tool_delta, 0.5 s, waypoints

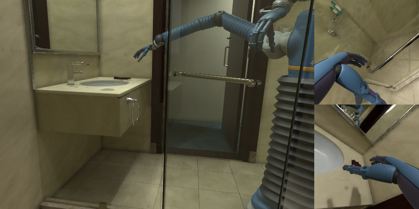R -117 30 1875, -25 95 18, -77 -31 56, 91, tips 84 36 130, 25 141 128, 5 142 138, -13 133 133. L 402 -42 846, 0 100 0, 81 0 58, 116, tips 15 27 139, 23 -111 142, 6 -111 142, -10 -112 137. Camera 976, 1 21 98, 100 -2 0

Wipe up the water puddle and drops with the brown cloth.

R500500500500500500442t479584454i502519482m499530479r494530479 L500500500500500500500
